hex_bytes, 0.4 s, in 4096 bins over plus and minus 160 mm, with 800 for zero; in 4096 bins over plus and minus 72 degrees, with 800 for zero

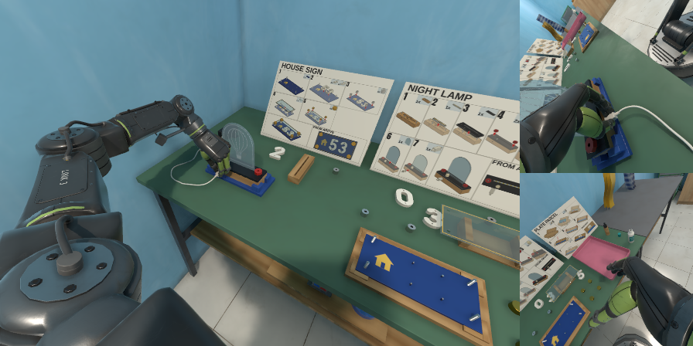R 473 198 -76, -6 65 76, 95 27 -17, 96, tips 15 -12 123, 21 106 124, 4 106 125, -13 107 122, -28 104 102. L -132 485 561, 9 99 14, -84 0 54, 7, tips 16 -34 124, 24 -56 126, 10 -56 125, -10 -43 56, -22 -42 51. Base. Head 39 41. Camera 1305, 0 66 75, 100 0 0

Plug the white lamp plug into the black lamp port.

7FD8007FB8008008000008008008008008008008008008008008008008008008007D67FC80680380180DFFF7EC97F8A582A72E85883D7278728008008008008008007FD7FF801800800
